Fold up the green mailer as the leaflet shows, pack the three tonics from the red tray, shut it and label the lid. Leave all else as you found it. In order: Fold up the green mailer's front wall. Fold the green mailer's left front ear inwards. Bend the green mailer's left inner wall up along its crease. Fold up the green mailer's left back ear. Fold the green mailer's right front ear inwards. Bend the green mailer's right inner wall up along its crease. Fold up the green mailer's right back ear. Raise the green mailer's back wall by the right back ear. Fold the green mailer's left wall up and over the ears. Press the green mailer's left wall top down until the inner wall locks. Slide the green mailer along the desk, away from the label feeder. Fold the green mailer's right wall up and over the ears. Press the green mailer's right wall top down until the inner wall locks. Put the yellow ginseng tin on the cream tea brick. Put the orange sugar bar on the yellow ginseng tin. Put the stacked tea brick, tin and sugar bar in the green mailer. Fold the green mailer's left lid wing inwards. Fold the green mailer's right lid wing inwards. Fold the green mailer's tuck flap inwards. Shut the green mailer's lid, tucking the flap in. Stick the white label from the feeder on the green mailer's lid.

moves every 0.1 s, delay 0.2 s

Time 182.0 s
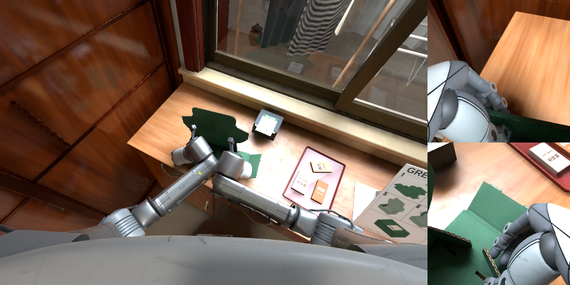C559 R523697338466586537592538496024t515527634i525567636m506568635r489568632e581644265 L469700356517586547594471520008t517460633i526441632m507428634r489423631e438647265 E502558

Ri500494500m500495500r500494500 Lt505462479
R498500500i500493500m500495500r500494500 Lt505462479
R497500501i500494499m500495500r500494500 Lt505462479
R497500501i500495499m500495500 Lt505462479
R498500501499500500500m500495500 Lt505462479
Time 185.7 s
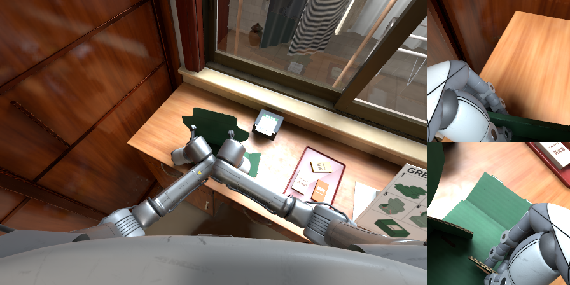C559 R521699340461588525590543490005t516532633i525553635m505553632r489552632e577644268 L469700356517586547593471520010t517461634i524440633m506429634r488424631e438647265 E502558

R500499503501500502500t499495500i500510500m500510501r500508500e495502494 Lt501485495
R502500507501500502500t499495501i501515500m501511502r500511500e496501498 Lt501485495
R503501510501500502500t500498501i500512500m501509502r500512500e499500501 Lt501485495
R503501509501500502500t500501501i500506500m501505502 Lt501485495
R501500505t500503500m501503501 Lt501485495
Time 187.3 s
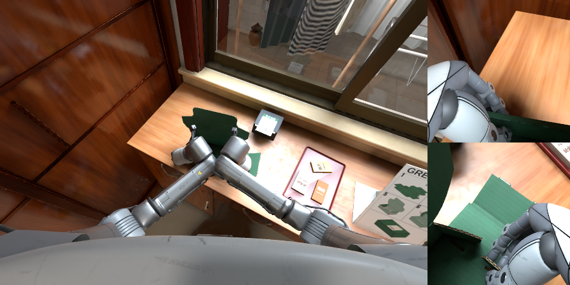C559 R521699344457586527588547491008t516537634i525563635m507560635r489557632e576645266 L469701356517586547593471520011t517461633i524440633m507429634r488424631e438647265 E502558

Rt503529487i497486494m499493495 Lt500485495
Rt506542477i497478490m499488493 Lt500486495
Rt505539478i497478489m499486492 Lt500486495
Rt504536480m499485492 Lt500485495
Rt504535481m499484492 Lt500485495
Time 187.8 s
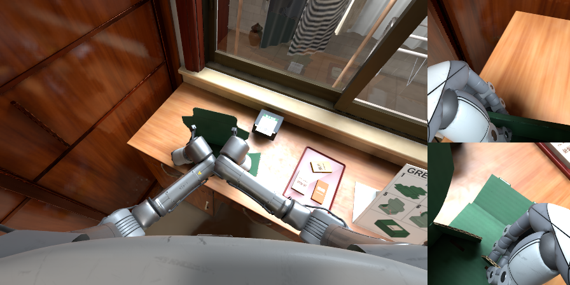C559 R522699344458587527588546490002t518543632i521561634m506561635r489557632e575645266 L469701356517586547593471520011t517461633i524440633m507429634r488424631e438647265 E502558

Rt504536481 Lt500485495
Rt504536480m501487493 Lt500484495m500501500
Rt504537480 Lt501484495i500502500
Rt504537480 Lt501483495
Rt503537480 Lt501483495i500501500
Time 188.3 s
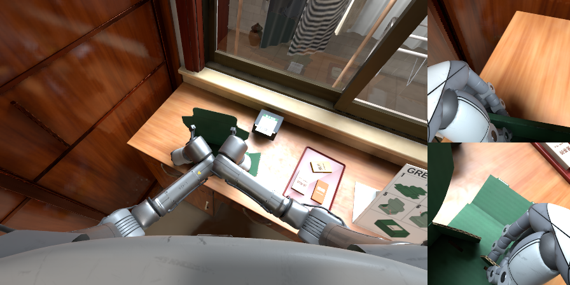C559 R521699344459588526589545489002t517542632i525561634m505559634r489557632e574645267 L468701356517586547593471521011t516463634i523442632m507430633r488425631e438647265 E502558

Rt503537480 Lt501483495
R500501501t503537480 Lt501483494
R501503502501498504500t503537480 Lt501483494
R501505502500498504500t503537481 Lt501483494
R501507502500499504500t503537480m499487494 Lt501483494
R501510501499499504500t503537480i496480490 Lt500484495i500502499
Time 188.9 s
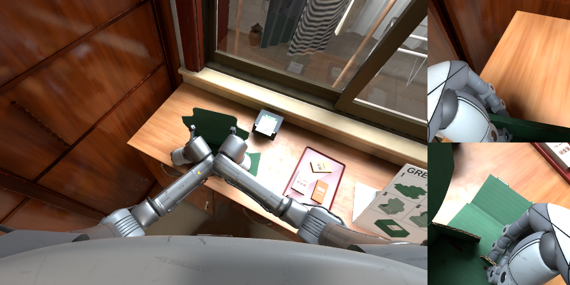C559 R521699344459588524589545488002t517542632i525560634m507559634r489557632e574645268 L468701356517586547593471521010t516462634i524441633m507430634r488425631e438647265 E502558

R502512501498499504500t505538479m499488495 Lt500484495i500503499
R502513501498499504500t505539479 Lt500485495m500502499
Rt505539479 Lt500486495i499504498m500503499
Rt505539479 Lt500486495
R500510497501499503500t505538479 Lt500486496
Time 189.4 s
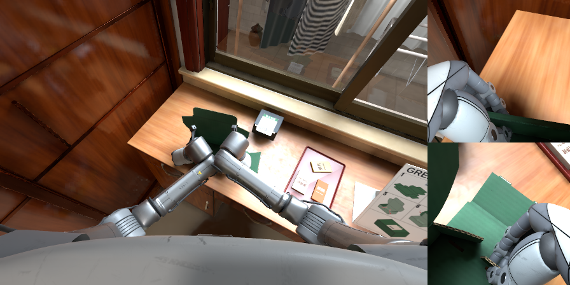C559 R522700346457588521588546487001t517542632i521559633m505559633r489557632e573644270 L469701356517587547593471521009t517461633i524441633m507429634r488424631e438647265 E502558

Rt505538479 Lt500486495i499504499
R500509497t503526488i500487494m500492497 Lt500486495
R500507497t501506498i500497499m500498499 Lt500486495
R501505497501500502500t500499500i500501500m500501500 Lt500486496
R501502497r500501500 Lt500486495
R500500497501500501500t500501500i500501500m500502501r500502500 Lt500486495i500505498
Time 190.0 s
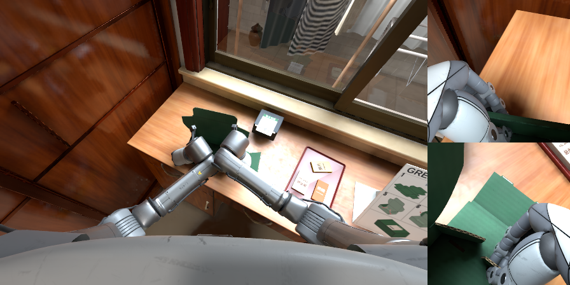C559 R522700346457588520588546487003t517540632i521559633m505559633r489557632e574644270 L469701356517587547593471521009t517461633i524441633m507429634r488424631e438647265 E502558

R500497498501500500500t500501500i500501500m500502500 Lt500486495
R501492499t500498500i499504500m500504500r500504500 Lt500486495
R504480499500500500500 Lt500486495
R506469498e508498503 Lt500486495
R506464498t500498500i501502501m500504501r500503500e508497505 Lt500486495
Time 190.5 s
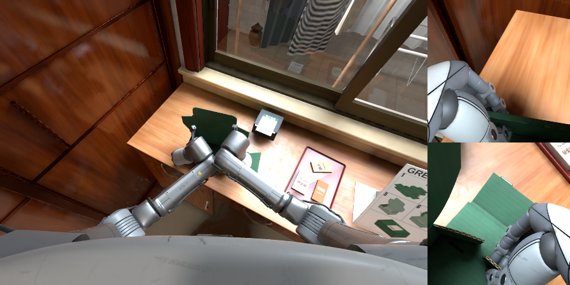C559 R523696345457588520588546487010t516537633i521564633m505563633r489561632e574644268 L469701355517587547593471521009t517460633i524441633m507429634r488424631e438647265 E502558

R505462499500498499500t500498502i504504502m501502502r500496500e505496508 Lt500486495
R501461501501493497500t500501502i504501502m501499502r500494500e505494513 Lt500486495
R499465502503484493500i503499501 Lt500486495
R498473504505473487500t501505500i501496500m500496500r500496499 Lt500486495
R498482505506464483500t501505500i500495500m500495500 Lt500486495
